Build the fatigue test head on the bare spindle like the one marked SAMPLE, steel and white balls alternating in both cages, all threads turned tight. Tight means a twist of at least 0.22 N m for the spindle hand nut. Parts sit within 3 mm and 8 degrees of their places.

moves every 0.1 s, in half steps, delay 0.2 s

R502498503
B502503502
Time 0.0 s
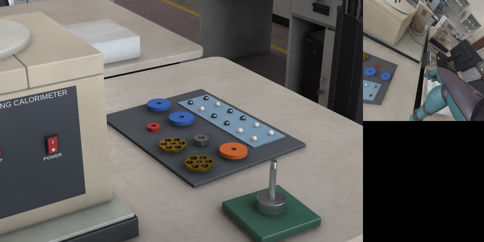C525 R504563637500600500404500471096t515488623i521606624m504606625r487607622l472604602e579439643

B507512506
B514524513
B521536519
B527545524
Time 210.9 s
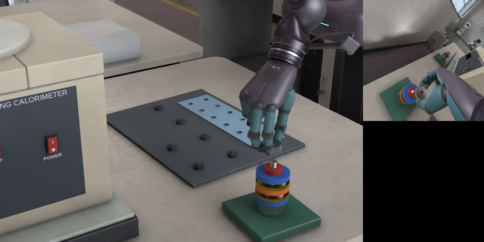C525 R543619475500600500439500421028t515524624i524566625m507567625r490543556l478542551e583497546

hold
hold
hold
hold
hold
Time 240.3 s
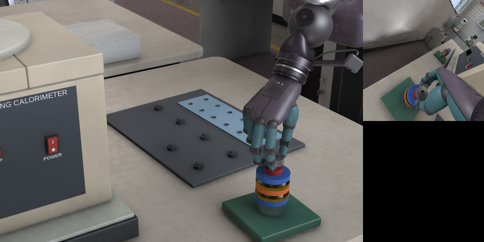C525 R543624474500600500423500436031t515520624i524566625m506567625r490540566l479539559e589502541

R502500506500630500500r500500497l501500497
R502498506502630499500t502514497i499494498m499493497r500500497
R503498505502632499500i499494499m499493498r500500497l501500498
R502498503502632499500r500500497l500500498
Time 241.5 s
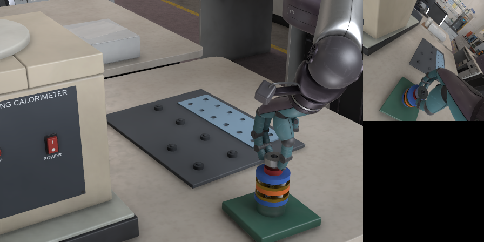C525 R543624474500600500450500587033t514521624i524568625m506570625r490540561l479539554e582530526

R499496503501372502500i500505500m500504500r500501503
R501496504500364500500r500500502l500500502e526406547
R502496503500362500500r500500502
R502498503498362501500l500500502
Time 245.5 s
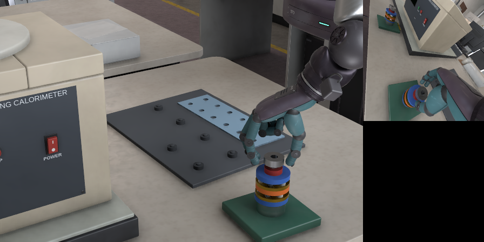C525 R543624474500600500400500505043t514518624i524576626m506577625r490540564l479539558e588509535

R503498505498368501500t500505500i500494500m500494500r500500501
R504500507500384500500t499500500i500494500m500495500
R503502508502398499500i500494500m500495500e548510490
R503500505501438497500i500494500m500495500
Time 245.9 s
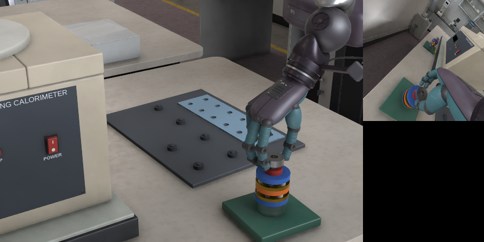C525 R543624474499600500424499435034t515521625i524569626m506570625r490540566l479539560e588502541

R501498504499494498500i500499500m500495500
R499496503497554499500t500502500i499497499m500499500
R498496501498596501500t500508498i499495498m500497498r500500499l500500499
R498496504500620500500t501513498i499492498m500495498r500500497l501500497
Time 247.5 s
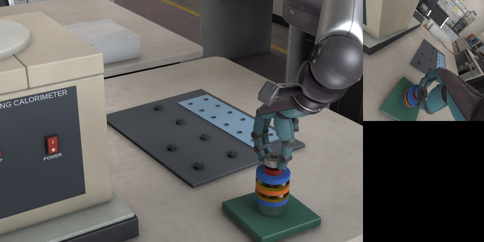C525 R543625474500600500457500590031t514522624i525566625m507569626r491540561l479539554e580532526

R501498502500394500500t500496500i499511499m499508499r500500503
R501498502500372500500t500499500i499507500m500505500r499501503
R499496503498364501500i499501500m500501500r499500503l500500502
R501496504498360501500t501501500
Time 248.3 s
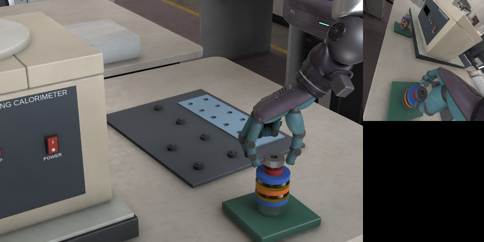C525 R543625474500600500401500485044t515517624i524576625m507576625r490540566l478539559e587507538

R503498505499388498500i500495500
R503500508499406498500t500505500i500495500
R503500508500422500500t500499500i500495500m500496500
R502498506500448500500i500495500m500496500
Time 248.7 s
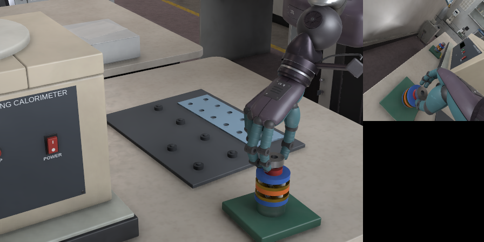C525 R543625474500600500433500426036t516521625i524571625m507572625r490540566l478539559e588502541

Ri500495500m500496500
Rt500502500i500499500m499500500
Rt500507499i499497499m500498499r500500499l501500499
Rt501512498i499495498m500496498r500500497l501500497
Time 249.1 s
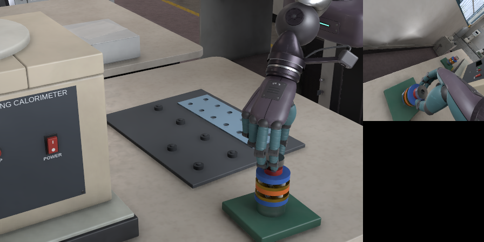C525 R543625474500600500451500413034t515520624i524568626m506569625r490540566l478539559e595505538

Rt501514497i499493498m500494498
R499498503500508500500i499493498r500500497
R499498503500530500500t501512497i499491498m500494498r500500497l501500498
R500496500498560501500l501501498e448480520
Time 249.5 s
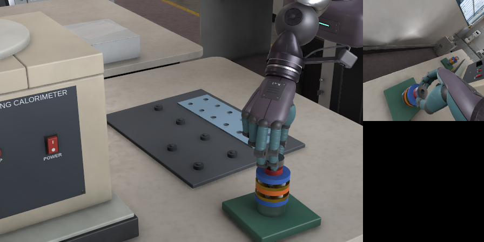C525 R543625474500600500450501413028t515525624i524568625m506568624r490540563l479539557e595505538

R497496499498596501500r500500497l500501498
R498496501498622501500t502513497i499493498r500500497l500500498
R499496503500636500500
R502498503502642499500t504515497i499496499m499498500r500501497l500501498
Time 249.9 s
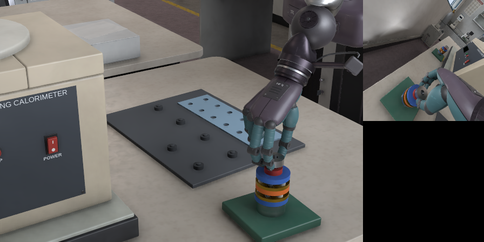C525 R543625474500600499418499443028t514522624i524565625m507565624r490540560l479540554e588503541

R503498505502644499500e499568451
R502498503502644499500
R502498503502644499500t505516497m500497499r500501499l500501499
R502498503500634500500t503510498i500497499m500498499
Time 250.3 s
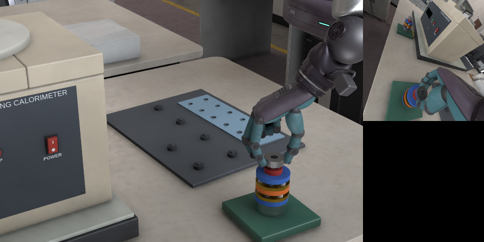C525 R543625474500600500405500531028t513523624i523566625m506566624r490541557l479541552e589512534

R502498503500606500500t501502500i500499500m500499500
R501498502t500498500i500501500m500501500r500499501l500499501
R501498502499496498500t500496500i500503500m500503500
R501498502499438498500t501493500i500508500m500507500
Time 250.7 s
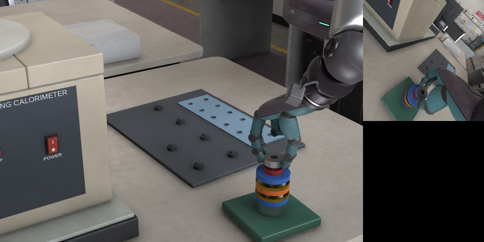C525 R543625474499600500434500575030t513522624i524567625m506567625r490541557l478542551e585525527

R501498502500394500500i500508500m500509500r500499503l501499504e525424534
R502496503500370500500t501498500r500500506l500499503
R501498502500358500500t501501500m501503500
R503498501500354500500t501507500i500495500m501496500r499500506l500499505
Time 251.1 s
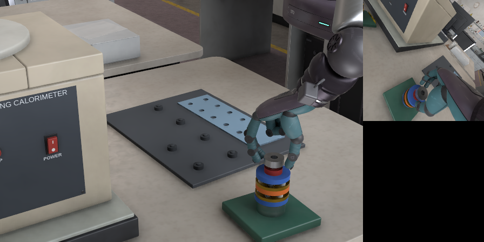C525 R543625474500600500408500538044t514516624i524575625m506576625r491540560l479540555e588516532

R504498502498354501500i500495500m500496500
R505498504498356501500m500496500r500500502
R503498505500364500500t500499500i500495500m500496500
R503500508500374500500m500496501
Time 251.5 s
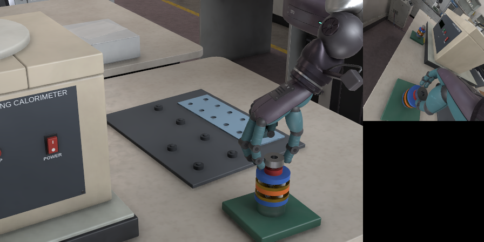C525 R543625473500600500414500448035t515521624i524570625m506572625r490540566l478539560e589504539

R501500509500424500500i500495500m500496501
R502498506500488500500i500495500m500496500
R503496501500556500500i500499500m500494500
R498496501498604501500t500503500i500497499m500498499
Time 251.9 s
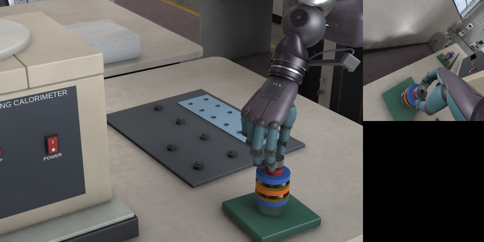C525 R543625474500600500442500419034t515520624i524568626m506568626r490540566l478539560e593504539

R499496503500630500500t501508499i499496499m500497499r500500498l501500498
R503496505500642500500t501514498i499495499m500496498r500500497
R505498504501644497500t502516497i499494498m500495498l501500497
R504500507502646499500t502515497i499493498m500493497r500500497l501500497
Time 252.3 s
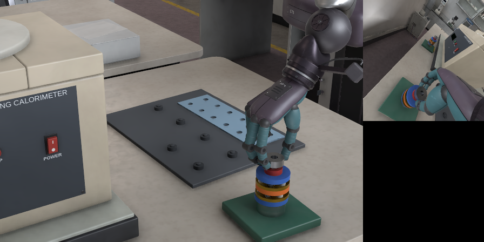C525 R543624474500600499402499479028t514522624i523564625m506566625r490540564l479539558e589505539

R503500505502646499500t502515497m499492497r500500497
R505500504502644499500t502513498m499493498e472604447
R505500504502622499500t501506499i500497499m500497499r499500500
R505500504501590497500t500499500i500501500m501500500r500500502l500500501
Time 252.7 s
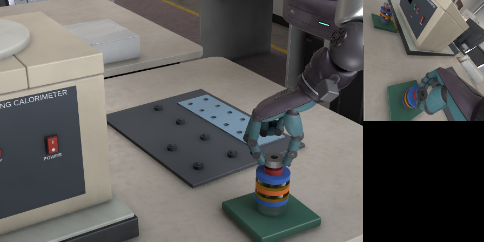C525 R543625474499600500413500549027t513523624i524564625m506566625r491540561l480539555e588518530

R505500504499530498500t500497500i500503500m501502500
R504500502500468500500t501495500i500504500m500504500l500500501
R504498502500412500500t501493500i500510500m500509500r500500501l500500502
R502496503500378500500t501497500i500511500m499510500r500500502
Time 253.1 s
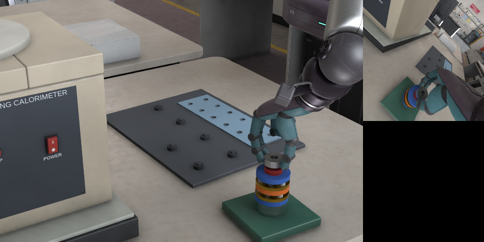C525 R543625474500600500426500568035t514519624i524568625m507570625r491540563l479539557e585524528

R499496503500362500500i500507500m500505500l500500502e519408550
R499498503500356500500t501501500i500502500
R502498503500354500500t501501500m500499500r499500501l500500501
R504498502498354501500t501504500i500498500m500498500l500500501
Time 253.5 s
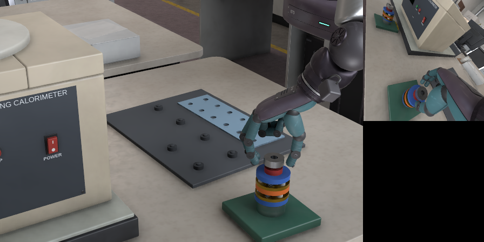C525 R543625474500600500400500508045t514517624i524577625m506577625r491540565l479539559e589510535

R505498504498360501500t500505500i500496500m500495500r500500501
R504500507500366500500t500505500i500496500m500495500
R505500508502388499500t500499500i500496500m500495500
R503498508502426499500i500496500m500495500
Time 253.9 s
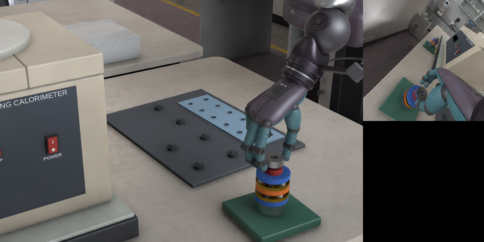C525 R543625474500600500426499433037t515521624i524573625m506572625r490540566l479539559e590503540

Ri500496500m500495500
Ri500496500m500495500
Ri500496500m500500499
Ri500496500m500501499
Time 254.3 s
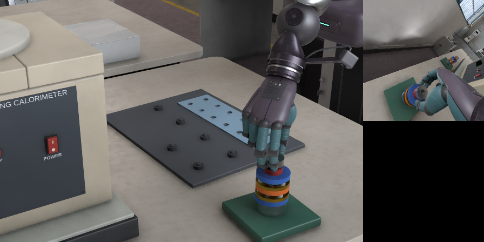C525 R543625474500600501451501413035t515519624i524569625m506568626r490540566l479539560e593504539

Rt500505500i499499500m500497499
Rt501510499i499497499m500494499r500501498l500501498
Rt501514497i499495498m500492498r500500497l501500497
R501498504498504501500t501512497i499494498l501500497
R501498504500526500500t501513497i499493498m499491497r500500497l501501497
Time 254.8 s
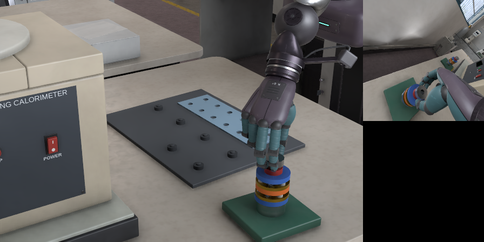C525 R543625474500600501451500413030t515523624i524567625m507567625r490540565l479539559e594504539

R501498502500552500500r500500497l501500498
R500496500498584501500l500500498
R499496503498606501500i499493499r500500497l500500498
R499496503500620500500e487522484
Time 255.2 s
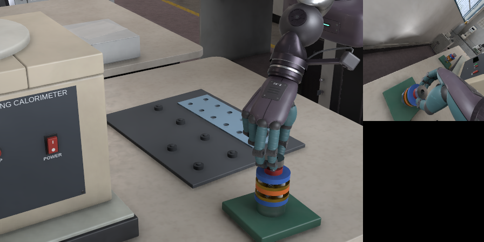C525 R543625474500600500437501422028t515523624i524566625m506566625r491540561l479540555e589502541

R501498504500624500500i499495499m500493498r500501497l500501498
R502498503502626499500
R502498503500626500500
R502498503500628500500t503515497r499501499l500501499e488576453
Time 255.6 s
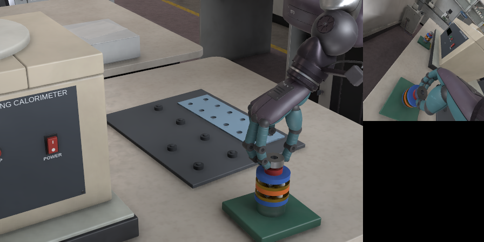C525 R543625474500600500401500487028t513522624i523565625m506565625r491541558l479540553e588507537

R503498505502622499500t502511498i500497499m500494498
R503498505502600499500t501503500i500499500m500498499r500500499
R503498505502566499500t500498500i500502500m500501500r501499501l500499501
R504500507500512500500t500496500i500504500m499502499
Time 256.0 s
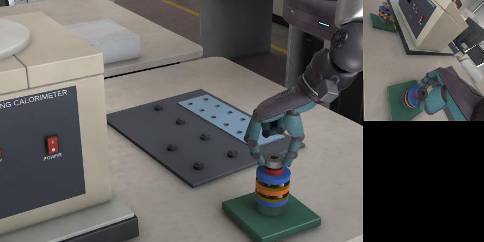C525 R543625474500600500412500547027t513523624i524564625m507567626r490541557l478541552e586519530

R503500505500462500500t500494500i499505500m499503499
R502498503500416500500t501493500i500509500m500509499r499500503l500500502
R501496502500388500500t502498500i500508500m500508500r499499504l500500503
R501496502500372500500i500505500m500505500l500499503
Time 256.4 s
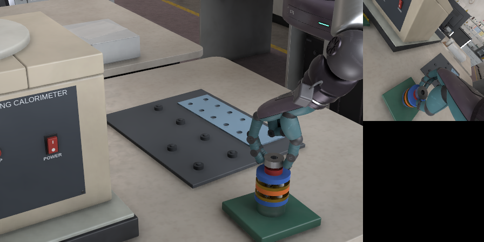C525 R543625474500600500411500546039t513517624i523571625m506572625r491540559l478540553e587517531

R501496502500366500500r500501504l500500502e499430546
R502498503500366500500m500499500r500501504l500500502
R502498503500368500500t500505500i500496500m500496500r500501504l501499504
R505500504500380500500
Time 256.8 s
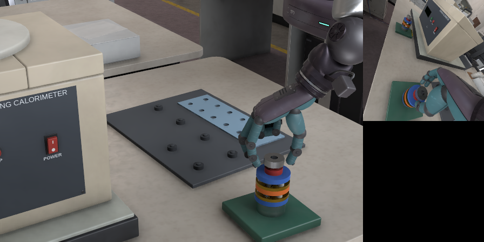C525 R543625474500600500401500484044t515517624i523576625m506577625r490540563l478540556e588506538

R504500507500396500500i500496500m500496500r500500501
R503500508499410498500t500498500i500496500m500496500e560518482
R502498506499436498500t500498500i500496500m500496500e554522481
R502494503499462498500i500496500m500496500
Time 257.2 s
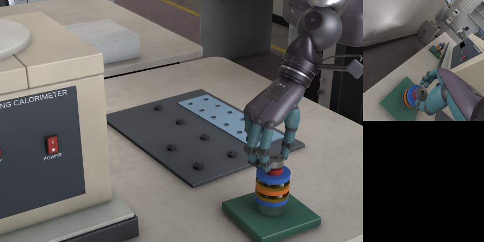C525 R543625474500600500433500426036t515521624i523572625m506572625r490540566l479539560e592503540

R501496502i500501500m500496500
Rt500501500i501500500m501500500
R501498502498500501500t500505499i500498499m500498499r500500499l500500499
Rt501511498i499495499m500496498r500500497l500500498
